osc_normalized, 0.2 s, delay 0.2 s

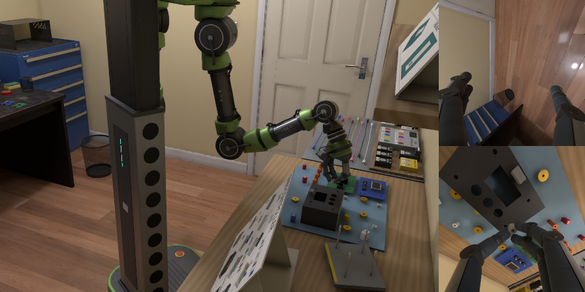R 329 -581 973, 11 5 -99, 5 100 6, 2, tips 0 -11 145, 12 13 146, -12 5 145. L 217 648 765, 54 41 -74, -62 -40 -67, 126, tips 0 75 145, 12 -74 147, -12 -74 147. Base. Camera -723 -1295 1620, 56 72 -41, 80 -60 3

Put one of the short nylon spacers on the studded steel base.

[-0.143, -0.258, -0.001, 0.001, -0.002, -0.027, 1.00, 0.000, 0.000, 0.000, 0.000, 0.000, 0.000, 0.000, 0.000, 0.000, 0.000, -0.002, 0.002, 0.000, 0.000, 0.000, -1.00, 0.000, 0.000, 0.000, 0.000, 0.000, 0.000, 0.000, 0.000, 0.000, 0.000, 0.000, 0.000]
